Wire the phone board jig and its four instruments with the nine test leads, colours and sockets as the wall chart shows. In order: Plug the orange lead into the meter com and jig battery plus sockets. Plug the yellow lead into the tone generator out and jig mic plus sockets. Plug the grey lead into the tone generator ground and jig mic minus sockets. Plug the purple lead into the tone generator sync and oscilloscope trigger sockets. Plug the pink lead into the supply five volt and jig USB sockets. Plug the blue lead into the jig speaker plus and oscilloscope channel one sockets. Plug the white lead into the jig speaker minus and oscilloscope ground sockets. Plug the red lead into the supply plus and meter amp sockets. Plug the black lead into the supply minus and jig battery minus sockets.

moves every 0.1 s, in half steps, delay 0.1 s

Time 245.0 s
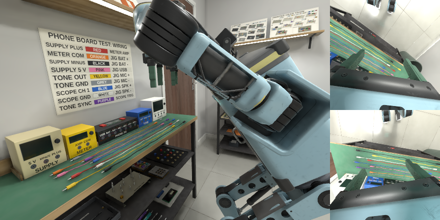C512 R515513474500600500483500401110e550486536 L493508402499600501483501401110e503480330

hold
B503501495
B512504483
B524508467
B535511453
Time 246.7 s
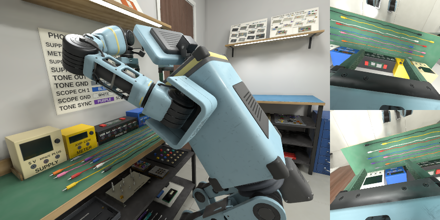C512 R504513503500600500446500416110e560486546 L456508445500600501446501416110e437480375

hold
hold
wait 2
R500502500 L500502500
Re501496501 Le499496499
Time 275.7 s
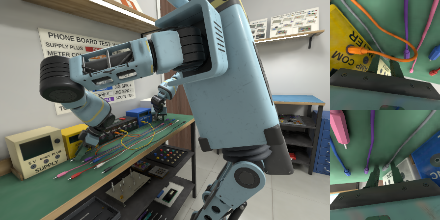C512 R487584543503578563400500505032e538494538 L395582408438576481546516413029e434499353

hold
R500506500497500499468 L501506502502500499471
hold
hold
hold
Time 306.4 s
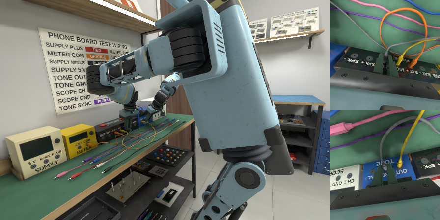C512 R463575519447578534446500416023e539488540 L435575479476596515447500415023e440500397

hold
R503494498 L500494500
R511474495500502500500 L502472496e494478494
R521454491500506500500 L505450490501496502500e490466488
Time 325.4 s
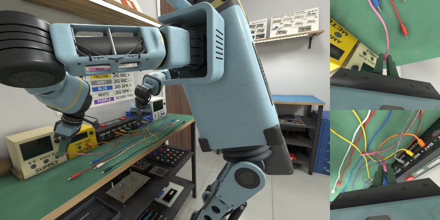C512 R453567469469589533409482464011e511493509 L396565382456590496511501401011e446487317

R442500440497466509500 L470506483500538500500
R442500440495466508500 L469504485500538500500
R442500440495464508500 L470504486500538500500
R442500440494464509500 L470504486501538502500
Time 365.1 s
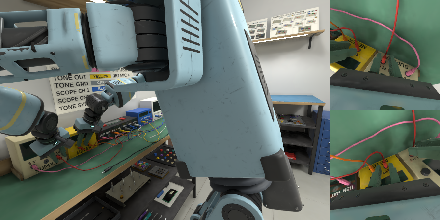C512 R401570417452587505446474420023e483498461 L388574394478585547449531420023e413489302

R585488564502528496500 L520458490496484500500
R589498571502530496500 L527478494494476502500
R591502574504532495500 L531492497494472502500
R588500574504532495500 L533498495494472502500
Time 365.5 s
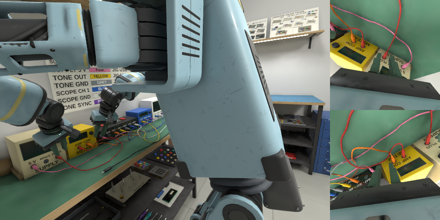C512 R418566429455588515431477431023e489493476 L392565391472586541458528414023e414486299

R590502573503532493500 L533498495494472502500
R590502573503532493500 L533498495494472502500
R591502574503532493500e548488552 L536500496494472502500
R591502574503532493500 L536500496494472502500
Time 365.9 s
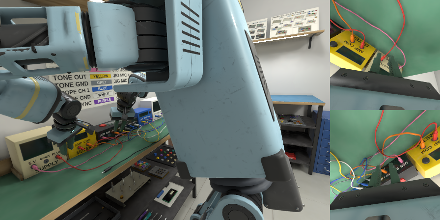C512 R440566447464589528415481451023e502490492 L401565390462588529480523405023e412488304

R591502574503532493500 L536500496494470502500e490504540
R591504574503532493500 L536500493493470500500e489504543
R591502574503534493500 L536498493493472500500
R591502574500532493500 L536500493493472500500
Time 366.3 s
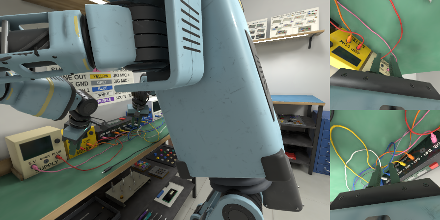C512 R460566463476590537405486473023e515489503 L409565389457589516502518402023e410490312

R591500574500532493500 L538500492493472500500
R590502573501532494500e579490537 L539500494492472498500
R590500573501532494500 L539500494493470497500
R588500574500532493500 L538500492494470499503
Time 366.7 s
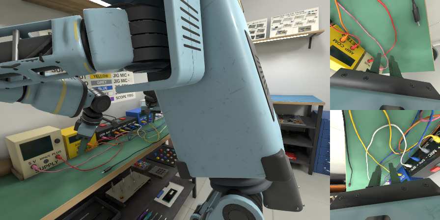C512 R478566477488590541401489493023e529488510 L416565387455589503520514403023e409492320

R590502573500532493500 L540504491493472497500
R590500573501532494497 L538504492493472497500e500512540
R589500571500530496500 L538508492493472497500
R589500571498530494500e601490506 L539512494493472497500
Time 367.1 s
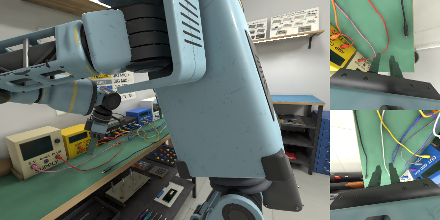C512 R497566493502590543402493518020e550487516 L425566386458590490542509410026e409495328

R586502570498530494500 L539518494495472496500
R583506570498530494500 L538522492495472496500
R579520563498528494500 L538528492495472496500
R569532555500524496500 L536530496496474498500e521576503
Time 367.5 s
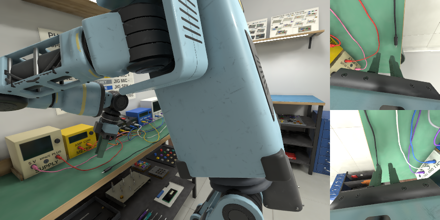C512 R519568510516591538409498542020e576487515 L434570384465591476563504422026e411503336

R555538545501518497500 L528526496498480497500e529598486
R541536533499514498500 L520522494498484497500e530584480
R524524518499508498500 L511512495499490498500e520548490
Le508516497
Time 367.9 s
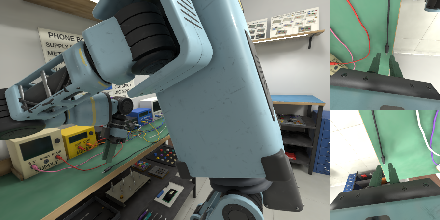C512 R529575518522591535415500553020e582488514 L440575383471591470573501432026e416518334

hold
hold
hold
R498510497500506500500 L498512501498502501496
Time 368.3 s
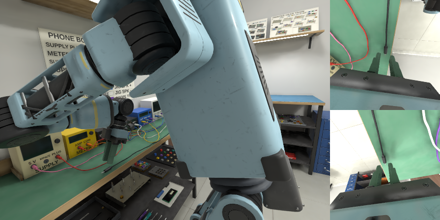C512 R530576519523591535416501554020e583488514 L440575383471591469574501433026e417520333

R495520496501512502500 L499524503498504501500
R496526498500510500500 L499528503
R498526497500506500500 L501524502500502500500
R499524498 L500522500
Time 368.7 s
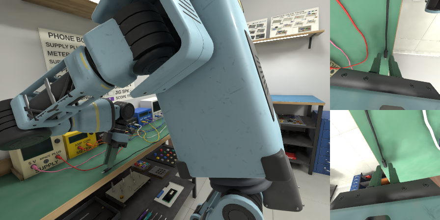C512 R529580518525591533419501559020e579489514 L440580383470590469573500431022e418521334

R500522500 L500520500
R500516500 L500514500
R500510500 L500508500
hold
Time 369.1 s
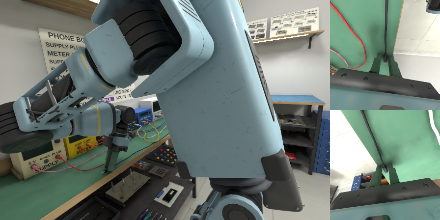C512 R529584518525591534420500560020e577491515 L440583383470590469572501431022e419523334

hold
R500504500498500501480 L500506500500500500478
hold
R500504500500500500500
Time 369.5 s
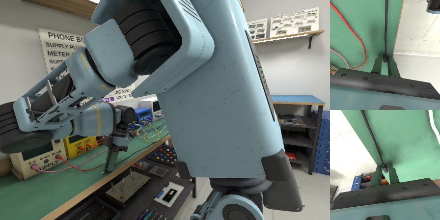C512 R530584518525591533420500560011e577491515 L440583383470590470572501431011e419523334

hold
R497502499 L501504502
R489488483 L514492510
R477468465500496500500 L526478519501502497500
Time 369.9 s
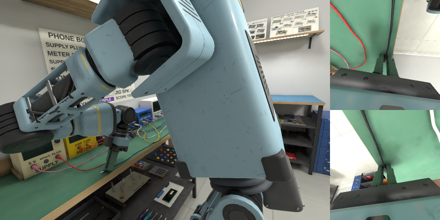C512 R529584517526591533420501560011e577491515 L440583384470590469573501431010e419523334

R460446457500488500500 L526460519500512500500
R446436454500478500500 L520452516500520500500
R434442450500470500500 L513450513500528500500e486462526
R426456448500466500500 L505454508500530500500e479444526
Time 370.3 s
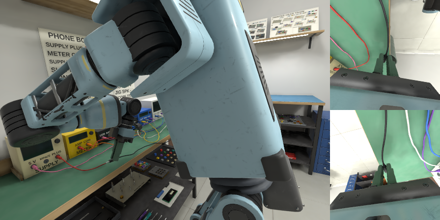C512 R518571506520591537412500547011e569489516 L446573388466590474562501422010e418520341

R424476449500464500500e420490504 L499460506500532500500e478438517
R423490447500462500500 L491466504499532498500e478438507
R423498447500462500500 L476474499499530498500e481448489
R422502446500462500500 L463484498500530500500e483460470
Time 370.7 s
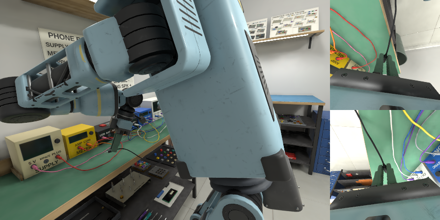C512 R503567496510591541403500523011e556487517 L445566389461590482544501410010e414509343

R422502446500464500500 L449494495500530500500
R420500447500462500500 L439500494500532500500
R423502447500462500500 L435502492500532500500
R422500446498462501500 L434502493501532502500
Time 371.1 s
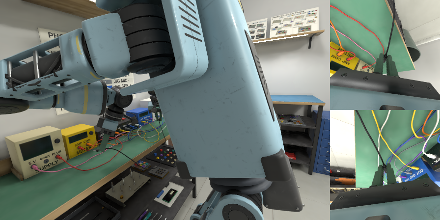C512 R484568483497590542400501491011e533488512 L431565387458590492518500402010e410500330

R423500447498464501500 L435504495501532502500
R423500447500464500500 L436504494500532500500
R423500447500462500500e435494466 L435502492500532500500
R423500447500462500500 L435504492500532500500
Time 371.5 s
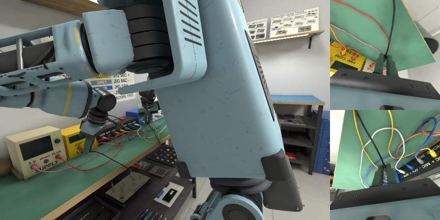C512 R466568472485591540407501464011e518488505 L417566386457590503494500400010e410495317

R423500447501462502500 L435504492502532499500
R425500446499462503500 L436504494502532499500
R425500446498462501500 L435502495501532502500
R423500447500462500500 L435502495501532502500
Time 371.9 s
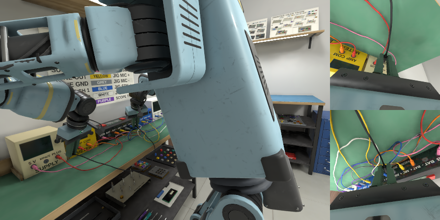C512 R450568460474591534421500439011e507488497 L402566385458590514470500405010e412492305

R422500446500462500500 L434504493500532500500
R424502449500464500500 L438508493500530500500
R430512457499468503500 L446520497500524500500
R439524468499474503500 L454532503500518500500
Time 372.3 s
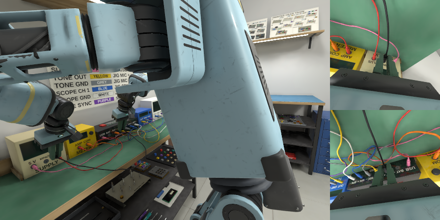C512 R433569449466591526440501420011e498489488 L388568383462590522450500414010e414491300

R460538486500484500500 L473538506
R480542499 L486536504
R493526504 L497520502
L501506502
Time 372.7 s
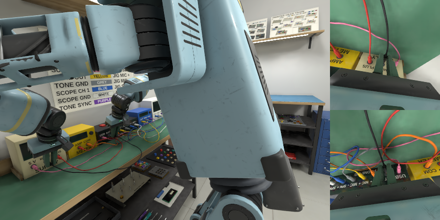C512 R427576448464591523446501416011e495494484 L384575384463590524446500416010e413494302

Le499492503
hold
hold
hold
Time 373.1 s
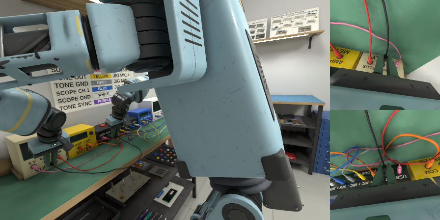C512 R427576448464591523446500416011e495494484 L384575384463590524446500416010e413493302

hold
R498500501 L498498501
R496500505498500501500 L495498503
R492500505 L492498505501502502500
R488500508 L488498508
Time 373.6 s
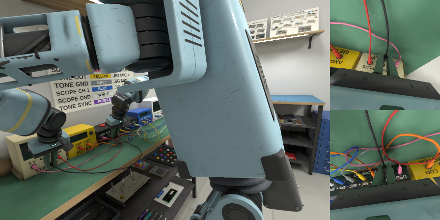C512 R426576448464591523446500416011e496494484 L384575385463590524446500416010e413493303

R488500508 L488500508500500500500
R490500507 L490500507
R492500505 L493500504
hold
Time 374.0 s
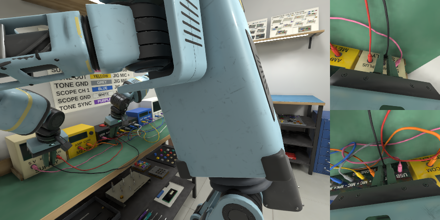C512 R425576450464591522446500416011e495494484 L382575386463590524446500416010e413493304

hold
L493500504
L492500505
L491500504
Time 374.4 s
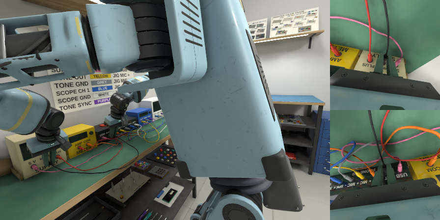C512 R424576450464591522446500416011e495494484 L381575386463590524446500416010e413493304

hold
hold
R493500504
R490500507
hold
